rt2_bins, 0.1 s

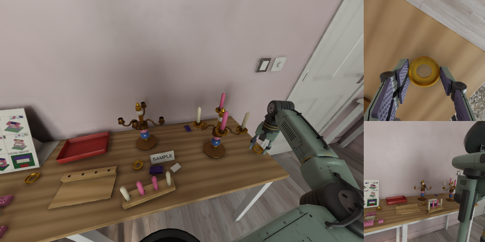R 580 -519 56, 0 -1 -100, -87 -50 1, 50. Base. Camera 242 -19 561, 78 -18 -59, -22 -98 0

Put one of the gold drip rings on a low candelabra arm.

0 115 139 136 127 127 126 169 128 128 128
